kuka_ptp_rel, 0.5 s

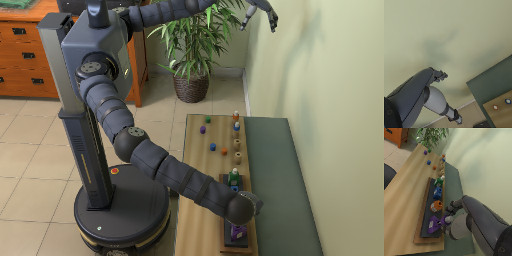R joints 92 62 -110 39 144 -82 -99, 538 -554 145, 2 1 -100, 40 92 2, 20, tips 14 30 124, 23 65 125, 6 65 125, -10 43 55, -22 42 51. L joints 99 15 -54 75 55 -106 46, 625 76 450, 0 0 -100, -100 0 0, 96, tips 15 12 123, 21 -106 124, 4 -106 125, -13 -107 122, -28 -104 102. Torso joints 693. Base. Camera 399 -1105 985, -1 75 -66, 100 3 2

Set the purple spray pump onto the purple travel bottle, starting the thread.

R: PTP_REL {A1 -6.99, A2 -1.05, A3 7.15, A4 -2.38, A5 -2.29, A6 0.67, A7 -1.63}
R: GRIP(5.2)
R: SET_thumb({thumb_x 0.0, thumb_y 0.4, thumb_z -0.1})
R: SET_index({index_x 0.2, index_y 1.4, index_z 0.2})
L: PTP_REL {A1 0.09, A2 -0.01, A3 0.03, A4 -0.07, A5 0.04, A6 -0.04, A7 -0.05}
SET_torso({t1 -0.8})
